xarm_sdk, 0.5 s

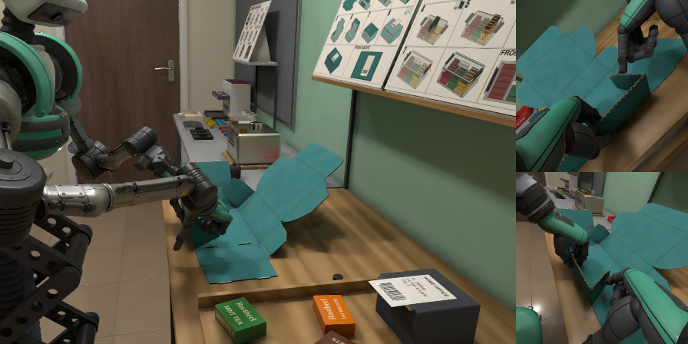R 406 -142 51, -26 34 -90, 72 69 5, 72, tips 15 -12 123, 15 106 123, 6 43 74, -10 40 66, -21 39 59. L 399 0 30, 2 -1 -100, -98 19 -2, 0, tips 16 -40 123, 21 -54 125, 4 -51 125, -12 -47 121, -28 -50 109. Base. Camera 313 -1041 459, 24 93 -28, 97 -24 3
right.set_servo_cartesian([406.5, -142.3, 51.4, 176.8, -25.1, 135.1])
right.set_gripper_position(635)
right.move_thumb(14.6, -12.0, 122.9)
right.move_index(14.6, 105.9, 123.5)
right.move_middle(6.0, 43.5, 74.4)
right.move_ring(-9.6, 39.7, 66.1)
right.move_little(-21.3, 39.2, 59.4)
left.set_servo_cartesian([399.4, -0.1, 30.4, -178.6, -0.1, -101.1])
left.set_gripper_position(0)
left.move_thumb(15.7, -40.5, 123.0)
left.move_index(20.8, -54.4, 124.6)
left.move_middle(3.9, -50.9, 124.9)
left.move_ring(-12.1, -47.3, 120.7)
left.move_little(-27.9, -50.3, 109.4)
base.move(0.0, 0.0, 0.0)

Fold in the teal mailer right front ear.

right.set_servo_cartesian([406.8, -155.6, 67.9, 177.5, -25.1, 134.5])
right.set_gripper_position(636)
right.move_thumb(14.7, -12.1, 122.9)
right.move_index(14.9, 108.4, 122.7)
right.move_middle(5.9, 43.5, 74.2)
right.move_ring(-9.7, 39.8, 65.9)
right.move_little(-21.1, 39.2, 59.4)
left.set_servo_cartesian([398.7, 0.6, 26.8, -178.9, 0.0, -101.1])
left.move_thumb(17.2, -65.9, 110.6)
left.move_index(19.9, -40.8, 118.8)
left.move_middle(4.7, -41.7, 120.3)
left.move_ring(-11.9, -44.6, 119.7)
left.move_little(-27.7, -51.1, 109.4)
base.move(-0.1, 0.1, 0.0)
